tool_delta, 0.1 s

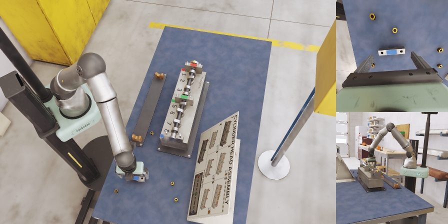R -248 1293 433, 0 100 -1, 100 0 -6, 108. Base. Camera 1347, -6 86 51, 100 7 0

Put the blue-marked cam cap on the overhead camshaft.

R501500504 B500500500
